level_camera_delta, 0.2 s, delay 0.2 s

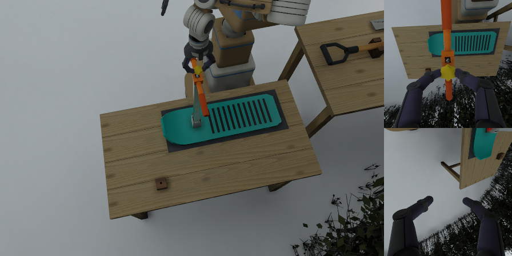R -140 1025 1004, -35 83 -44, 6 -45 -89, 60, tips 0 -38 146, 0 38 147. L 16 844 556, 0 100 0, 98 0 20, 21, tips 0 19 145, 0 -18 146. Base. Camera 1379, -1 93 37, 100 1 0

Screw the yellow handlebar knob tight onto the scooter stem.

R500500500500500500501t500500500i500500500 L500501503500500500485t500477489i500536481 B500500500
